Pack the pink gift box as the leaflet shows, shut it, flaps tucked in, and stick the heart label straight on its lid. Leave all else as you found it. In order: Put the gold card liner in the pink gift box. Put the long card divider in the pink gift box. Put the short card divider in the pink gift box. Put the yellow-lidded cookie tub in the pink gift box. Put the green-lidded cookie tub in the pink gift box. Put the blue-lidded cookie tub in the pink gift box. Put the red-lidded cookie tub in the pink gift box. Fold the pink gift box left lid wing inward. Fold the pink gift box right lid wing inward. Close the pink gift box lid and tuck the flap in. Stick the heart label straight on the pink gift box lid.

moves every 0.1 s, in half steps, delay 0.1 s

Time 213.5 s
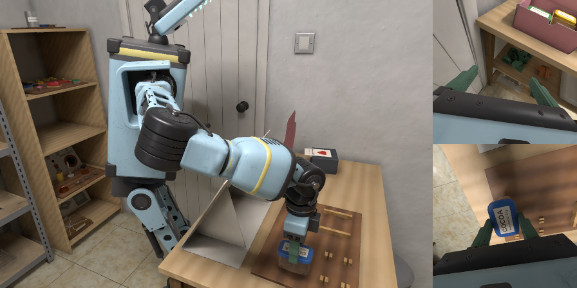C523 R544624385500600500545500589053e475541368 L502647578582557492491500400110e381601589

R507432585500532500500
R507434591502534502500
R507436593502536502500e540484510
R507436593502536500500e547478517
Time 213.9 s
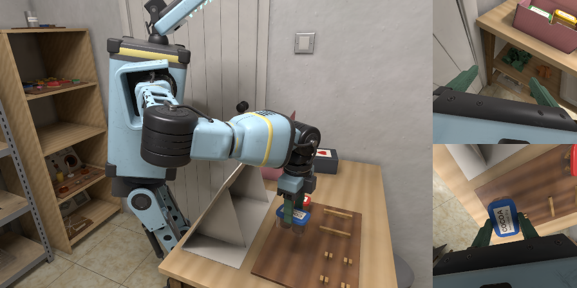C523 R545610400501600499561500579053e477539369 L502647578582557492491500400110e381601589

R509434593502536500500
R507438593502538502500
R507436591500538502500
R507434593500538500500
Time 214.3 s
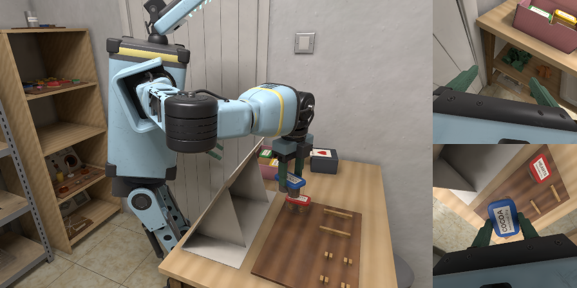C523 R547594422500600500583500556053e488534373 L502647578582557492491500400110e381601589

R507436593502536500500e560462539
R505438594502536500500e560456545
R505438592502536502500e559456551
R505442594502534502500e559458557
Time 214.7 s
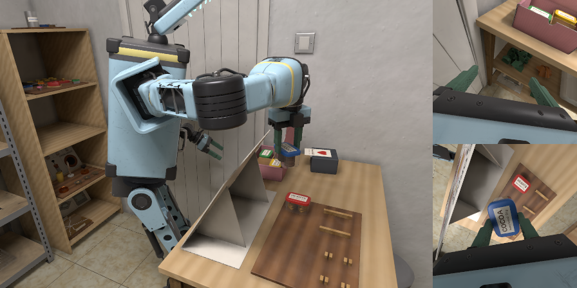C523 R549580442500600500595500531053e502526381 L502647578582557492491500400110e381601589

R505444598502534500500e559458565
R502448602502530500500e554456569
R500454602500528500500e552458577
R498462606500524500500e548462581
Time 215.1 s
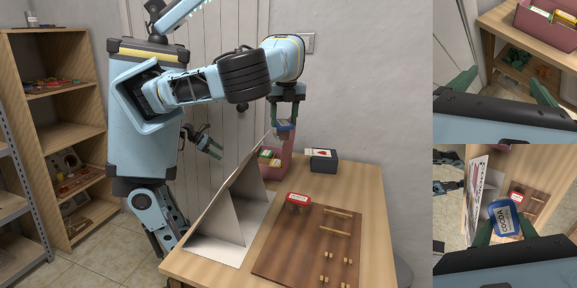C523 R550568463500600500600500507053e514517395 L502647578582557492491500400110e381601589

R498470608502520500500e541466584
R494486610502514500500e539474588
R490498610502508500500e535480592
R488518608500506500500e533492592
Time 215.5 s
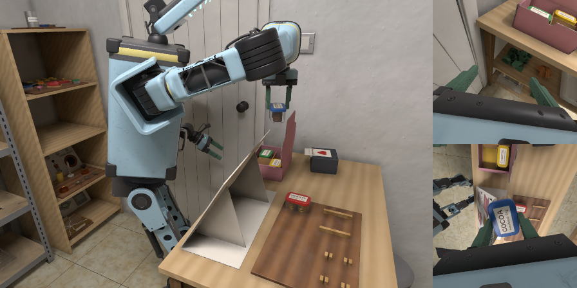C523 R549562487500600500600500491053e524509414 L502647578582557492491500400110e381601589

R488534604e529502590
R489556594502506500500
R491570584502510500500
R494584570502514500500
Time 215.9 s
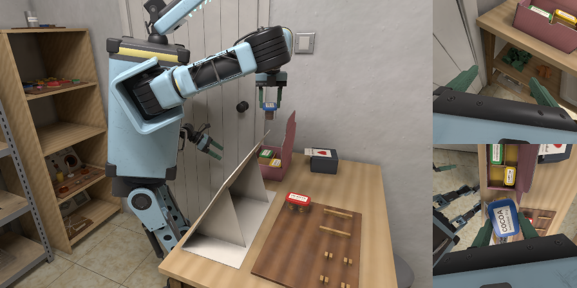C523 R547569510500600500599500487053e531510434 L502647578582557492491500400110e381601589

R495594558500516500500e517540559
R498602544500516500500e513544551
R500606536502516500500e512552543
R500608532502518500500e510556541
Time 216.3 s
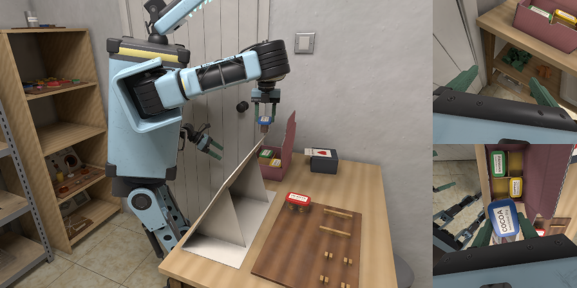C523 R546589523499600499597500476053e535518448 L502647578582557492491500400110e381601589

R500610530500518500500
R500608530500518498500
R501600526500516498500
R499562516500510500500
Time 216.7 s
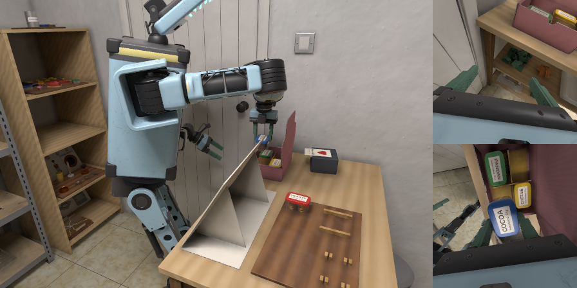C523 R545612530500600500593500463053e536532458 L502647578582557492491500400110e381601589

R500520504
hold
hold
hold
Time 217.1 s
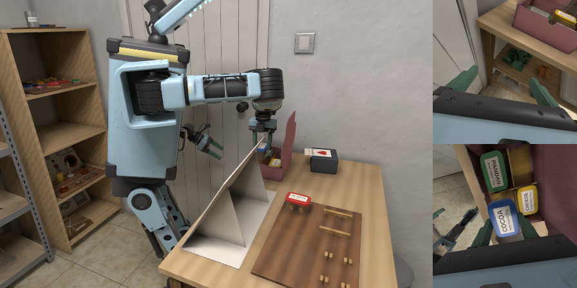C523 R545620532500600500591500459053e536537461 L502647578582557492491500400110e381601589

hold
R496522498e500506502
R492544498e500518506
R492558498e498530508
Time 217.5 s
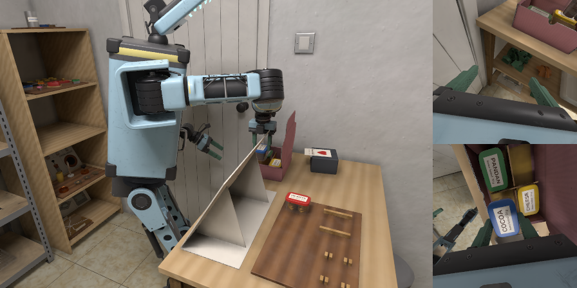C523 R545624532500600500591500459053e536538461 L502647578582557492491500400110e381601589

R498558500
R500548500
R500538500
R500524500
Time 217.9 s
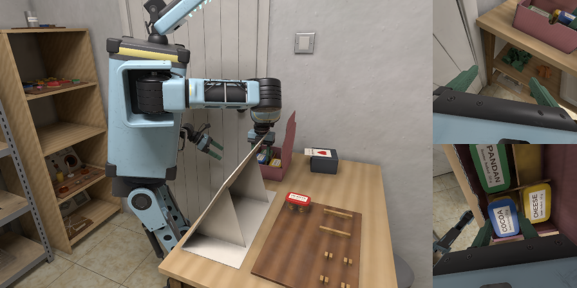C523 R544635532499600500591500459053e536545463 L502647578582557492491500400110e381601589

R500516500
hold
R500502500
hold
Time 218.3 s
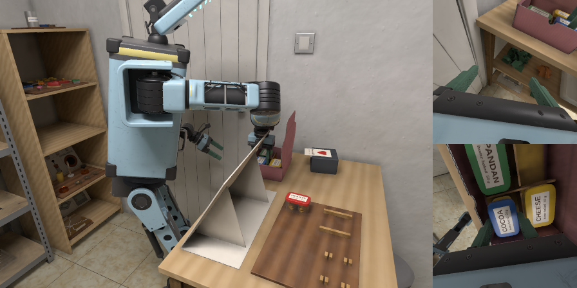C523 R544638532500600500591500459053e535547464 L502647578582557492491500400110e381601589

hold
R500500500500502500510
R500498500500502500505
hold
R500486500
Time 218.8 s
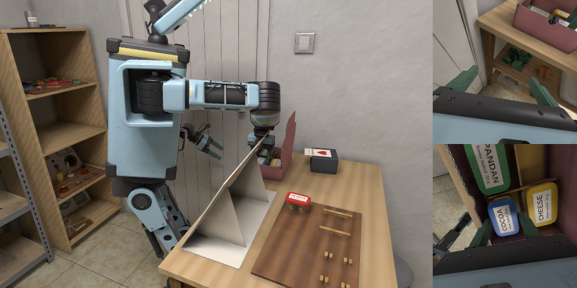C523 R544638532500600500591500458058e535547464 L502647578582557492491500400110e381601589

R500470500
R500440498e507458486
R500418492e507442478
R501406474502500498500e506436456
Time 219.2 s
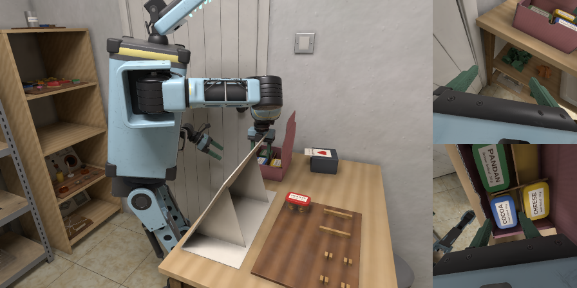C523 R544629531500600500591500458058e536543462 L502647578582557492491500400110e381601589

R502406456504500498500e503436436
R503410442504500498500e500440426
R503412438504502500500e494444422
R503412438502502500500
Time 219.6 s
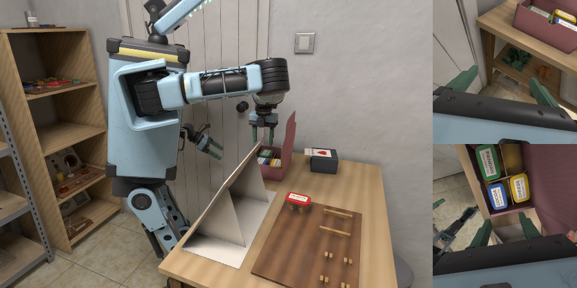C523 R545608521502600503591500458058e537529450 L502647578582557492491500400110e381601589

R505410436502502498500
R510414434504502498500
R514418433504502498536
R522424429502500498500e470464424
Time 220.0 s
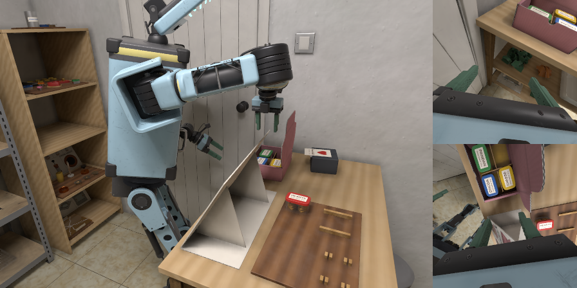C523 R546589507503600506590500456058e533518432 L502647578582557492491500400110e381601589

R534432426502500498500e468472428
R550458427e475494441
R566486427502502500500e483510453
R564526429502502500500
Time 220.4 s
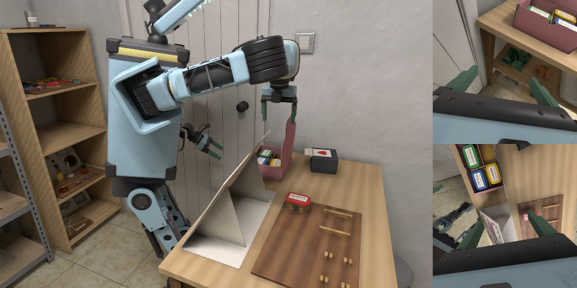C523 R555577492504600508590500456094e527513416 L502647578582557492491500400110e381601589

R552556431502502498500
R534576432504502496500
R520584435504502496500
R509590438504502496500e478540455
